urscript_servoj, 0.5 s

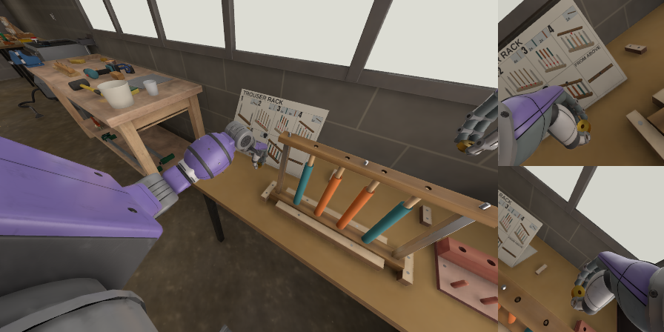R joints 137 41 -93 97 78 -75 53, 582 -126 377, 0 0 -100, 99 11 0, 20, tips 16 28 124, 24 63 125, 7 64 125, -10 43 56. L joints 53 38 -18 88 34 -67 14, 591 321 67, 0 0 -100, -100 0 0, 21, tips 15 -28 124, 24 -63 126, 6 -64 125, -10 -42 56. Torso joints 427. Base. Head 37 44. Camera 154 49 552, 58 43 -70, 60 -80 0
servoj([2.3987, 0.7178, -1.6208, 1.7015, 1.3667, -1.3173, 0.9198]) # right
rq_move(201) # right
set_thumb([0.016, 0.028, 0.124]) # right
set_index([0.024, 0.063, 0.125]) # right
set_middle([0.007, 0.064, 0.125]) # right
set_ring([-0.010, 0.043, 0.056]) # right
servoj([0.9228, 0.6670, -0.3111, 1.5286, 0.6007, -1.1644, 0.2379]) # left
rq_move(200) # left
set_thumb([0.015, -0.028, 0.124]) # left
set_index([0.024, -0.063, 0.126]) # left
set_middle([0.006, -0.064, 0.125]) # left
set_ring([-0.010, -0.042, 0.056]) # left
set_torso([0.427])
set_base([0.000, 0.000, 0.0000])
set_head([0.6381, 0.7701])

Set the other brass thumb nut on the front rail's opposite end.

rq_move(241) # right
set_thumb([0.017, 0.042, 0.120]) # right
set_index([0.023, 0.059, 0.124]) # right
set_middle([0.006, 0.056, 0.122]) # right
set_ring([-0.010, 0.042, 0.057]) # right
servoj([1.1108, 0.7245, -0.2781, 1.6710, 0.6952, -1.4676, 0.2771]) # left
rq_move(241) # left
set_thumb([0.016, -0.042, 0.120]) # left
set_index([0.022, -0.055, 0.123]) # left
set_middle([0.006, -0.058, 0.122]) # left
set_ring([-0.010, -0.043, 0.056]) # left
set_base([0.000, 0.000, 0.0002])
